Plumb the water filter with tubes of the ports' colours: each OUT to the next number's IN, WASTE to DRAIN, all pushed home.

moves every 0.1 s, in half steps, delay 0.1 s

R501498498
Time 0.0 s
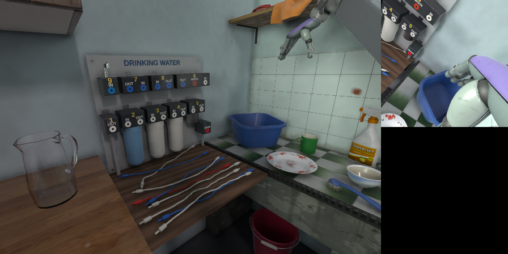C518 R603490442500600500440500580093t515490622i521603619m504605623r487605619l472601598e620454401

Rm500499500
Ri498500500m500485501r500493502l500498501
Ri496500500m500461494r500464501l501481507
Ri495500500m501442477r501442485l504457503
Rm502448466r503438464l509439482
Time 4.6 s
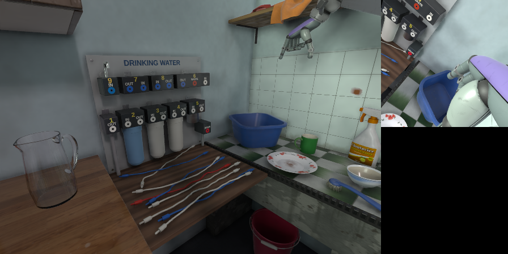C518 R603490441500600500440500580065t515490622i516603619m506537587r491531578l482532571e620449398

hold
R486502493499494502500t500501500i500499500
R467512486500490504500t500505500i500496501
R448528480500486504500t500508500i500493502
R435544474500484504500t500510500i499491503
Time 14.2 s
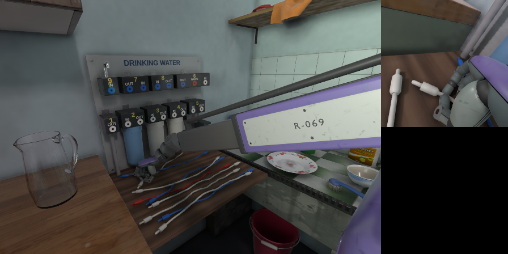C518 R440617415482596478405488528000t519540602i520555603m507533581r492530573l483531564e491563404

R501480498489510499500t502520485i505480482m500499496r500499496l501499496
R500474496482514500500t502517489i504483486m500499496r500499496l501500496
R500470496476520500500t501512493i503486490m500499496r500499496
R499464493471524500500t501510494i503488491m500499496r500499496l500500498
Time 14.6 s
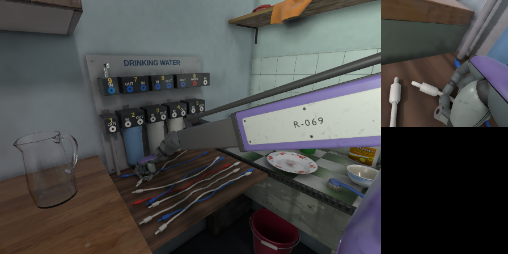C518 R440613415480593470407492537000t518540603i519555604m507532576r492529568l484530559e491560404

R499462493470526499500i503488491m500499496r500500496l500501498
R500464491470526499500m500500497
R500468491471524500500r500500497
R499474493476520500500m500501498r500501497
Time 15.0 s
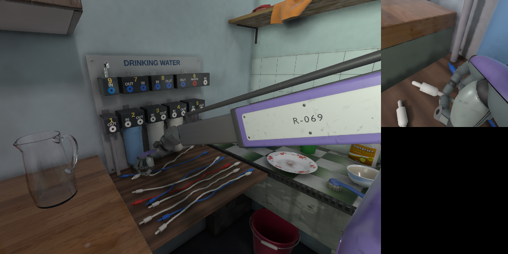C518 R439606413474585455416503554000t518540603i519555604m507531572r492528565l483531556e492555404

R500482496485514499500l500500501
R501490498
hold
hold
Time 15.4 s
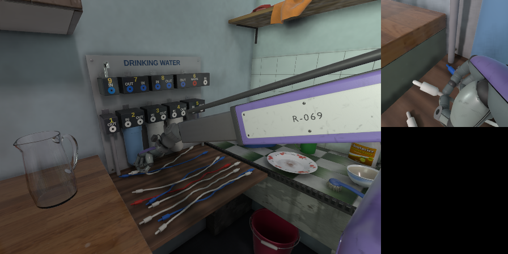C518 R439603412470581450420508560000t518540603i519555604m507532570r492529563l483531556e492554404

hold
R508478488494504499500
R516458476486510498500
R522438468478518496500
